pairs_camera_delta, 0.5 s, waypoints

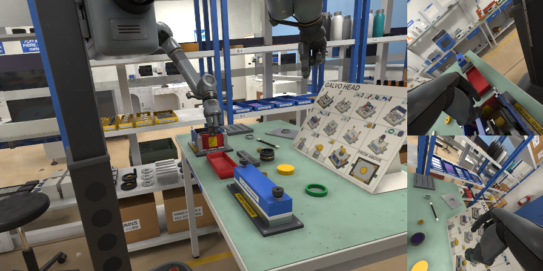R 325 -196 784, 8 96 27, 58 -26 77, 23, tips 17 19 124, 26 73 125, 6 44 75, -13 40 67. L 34 -18 1072, 9 97 23, -17 -21 96, 12, tips 16 -32 123, 25 -60 124, 6 -60 124, -13 -42 60. Base. Camera 377, -8 -96 -28

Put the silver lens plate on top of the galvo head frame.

R: position x=+0 y=+0 z=+0 grip=-1 thumb thumb_x=+0 thumb_y=+0 thumb_z=+0 index index_x=+0 index_y=+0 index_z=+0 middle middle_x=+0 middle_y=+0 middle_z=-1 ring ring_x=+0 ring_y=+0 ring_z=+0 | L: position x=-1 y=-14 z=-4 rotation rx=+0.0 ry=+0.0 rz=+0.1 grip=+1 thumb thumb_x=+0 thumb_y=+0 thumb_z=+0 index index_x=+0 index_y=-1 index_z=+0 middle middle_x=+0 middle_y=-1 middle_z=+0 ring ring_x=+0 ring_y=+2 ring_z=+6 | base forward=+0 left=+0 turn_left=+0.0
